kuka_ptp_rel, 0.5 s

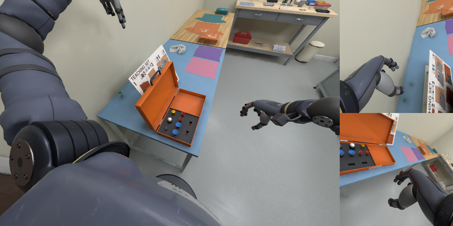R joints 96 52 -99 117 -104 50 -153, 503 -115 231, 0 1 -100, 71 70 0, 52, tips 15 13 124, 24 81 125, 6 80 126, -10 40 66, -22 39 59. L joints 129 69 -106 73 73 -84 50, 564 581 450, 11 -9 -99, -67 -74 0, 57, tips 15 -11 125, 24 -83 126, 7 -83 125, -10 -40 66, -21 -39 59. Torso joints 736. Base. Head 32 54. Camera 112 38 637, 50 30 -81, 52 -85 0

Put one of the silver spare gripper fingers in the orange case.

R: PTP_REL {A1 0.02, A2 -0.09, A3 0.00, A4 -0.01, A5 -0.03, A6 0.05, A7 0.08}
R: GRIP(52.2)
L: PTP_REL {A1 -3.74, A2 2.38, A3 -0.14, A4 1.29, A5 -0.48, A6 4.26, A7 0.82}
L: GRIP(57.1)
SET_base({forward 0.0, left 0.0, turn_left -0.05})
